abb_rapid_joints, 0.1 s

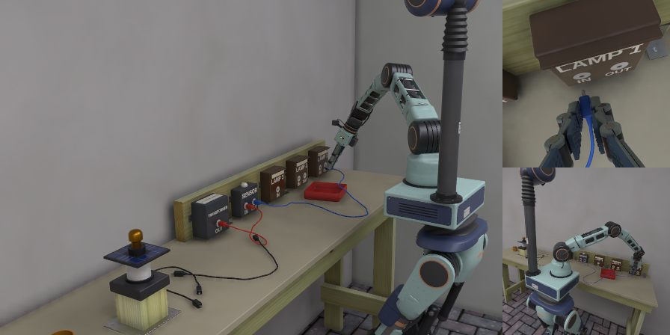R joints 48 59 10 66 22 38 -65, 626 -415 70, 48 5 -88, 10 -100 -1, 13. Torso joints 375. Base. Camera -610 1681 704, 61 -75 -26, -78 -62 -3
MoveAbsJ [48.2,58.9,9.9,66.4,21.7,38.5,-65.0], vmax, fine, tool0;
g_MoveTo 12.8;
Set_torso [374.5];
Set_base [0.0,0.0,0.0];

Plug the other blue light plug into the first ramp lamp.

MoveAbsJ [47.0,60.4,9.3,63.1,21.4,39.7,-63.6], vmax, fine, tool0;
g_MoveTo 0.3;
